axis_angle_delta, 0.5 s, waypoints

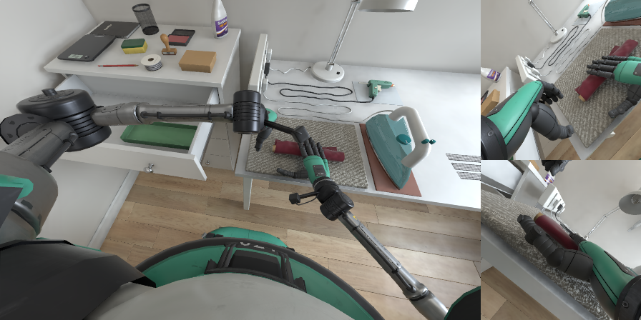R 443 -158 -24, 46 10 -88, 86 18 48, 95, tips 118 39 42, 26 144 97, 4 153 102, -18 145 97, -40 124 84. L 434 1 130, 1 2 -100, -96 28 -1, 62, tips 15 -8 124, 21 -85 126, 4 -85 125, -13 -86 121, -28 -88 109. Base. Camera 126 13 533, 48 10 -87, 17 -99 -2

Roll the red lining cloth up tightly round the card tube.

right position: 0.0 0.0 -0.1; rotation: 0.89 0.40 0.20 0.2; gripper: 9.5; thumb: 0.0 0.0 0.1; index: 0.0 -0.1 0.1; middle: 0.0 -0.1 0.0; ring: 0.0 -0.1 0.1; little: 0.0 -0.1 0.1
left position: 0.0 0.0 0.0; gripper: 6.3; thumb: 0.0 0.0 0.0; index: 0.0 -0.1 -0.1; middle: 0.0 0.0 0.0; little: 0.0 0.1 0.0
base: 0.0 0.0 0.0
